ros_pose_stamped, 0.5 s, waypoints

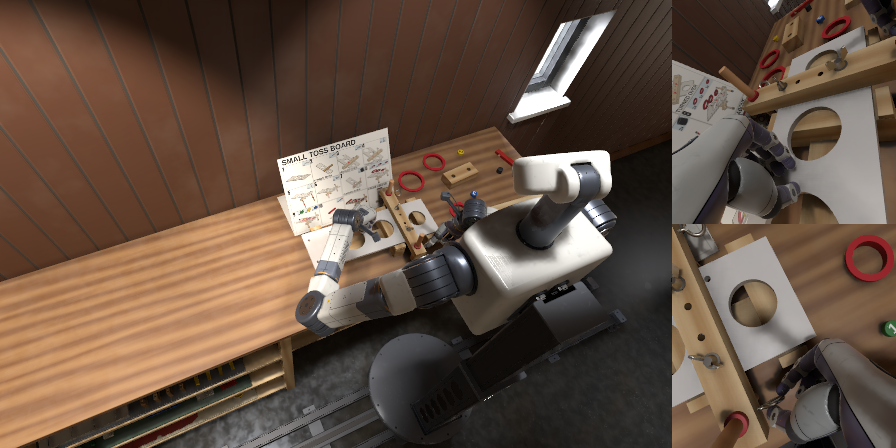R 337 -64 82, -11 70 -71, 48 -59 -65, 4, tips 16 33 124, 16 60 125, 6 44 74, -10 40 66, -21 40 59. L 481 115 78, 6 -9 -99, -49 86 -11, 13, tips 15 -32 124, 21 -61 126, 4 -61 125, -13 -62 122, -27 -64 109. Base. Camera -200 616 1362, 48 -27 -84, -40 -91 6
right_pose: {position: {x: 0.3366, y: -0.0641, z: 0.0820}, orientation: {x: -0.890, y: -0.251, z: -0.045, w: 0.378}}
right_gripper: {position: 0.0043}
right_thumb: {thumb_x: 0.0159, thumb_y: 0.0326, thumb_z: 0.1241}
right_index: {index_x: 0.0156, index_y: 0.0601, index_z: 0.1250}
right_middle: {middle_x: 0.0062, middle_y: 0.0438, middle_z: 0.0740}
right_ring: {ring_x: -0.0098, ring_y: 0.0403, ring_z: 0.0660}
right_little: {little_x: -0.0213, little_y: 0.0395, little_z: 0.0591}
left_pose: {position: {x: 0.4809, y: 0.1154, z: 0.0783}, orientation: {x: -0.257, y: 0.965, z: -0.052, w: 0.017}}
left_gripper: {position: 0.0134}
left_thumb: {thumb_x: 0.0146, thumb_y: -0.0324, thumb_z: 0.1245}
left_index: {index_x: 0.0211, index_y: -0.0607, index_z: 0.1258}
left_middle: {middle_x: 0.0044, middle_y: -0.0610, middle_z: 0.1251}
left_ring: {ring_x: -0.0127, ring_y: -0.0618, ring_z: 0.1219}
left_little: {little_x: -0.0272, little_y: -0.0638, little_z: 0.1094}
base: {forward: 0.0000, left: 0.0000, turn_left: 0.000}

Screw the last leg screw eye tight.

right_pose: {position: {x: 0.3411, y: -0.0915, z: 0.0884}, orientation: {x: -0.801, y: -0.462, z: -0.137, w: 0.354}}
right_gripper: {position: 0.0014}
right_thumb: {thumb_x: 0.0160, thumb_y: 0.0342, thumb_z: 0.1245}
right_index: {index_x: 0.0157, index_y: 0.0596, index_z: 0.1251}
right_middle: {middle_x: 0.0060, middle_y: 0.0437, middle_z: 0.0737}
right_ring: {ring_x: -0.0098, ring_y: 0.0404, ring_z: 0.0659}
right_little: {little_x: -0.0212, little_y: 0.0395, little_z: 0.0591}
left_pose: {position: {x: 0.4789, y: 0.1124, z: 0.0721}, orientation: {x: -0.257, y: 0.965, z: -0.053, w: 0.013}}
left_gripper: {position: 0.0105}
left_thumb: {thumb_x: 0.0198, thumb_y: -0.0362, thumb_z: 0.1232}
left_index: {index_x: 0.0211, index_y: -0.0611, index_z: 0.1253}
left_middle: {middle_x: 0.0044, middle_y: -0.0608, middle_z: 0.1244}
left_little: {little_x: -0.0270, little_y: -0.0638, little_z: 0.1094}
base: {forward: 0.0000, left: -0.0002, turn_left: 0.000}
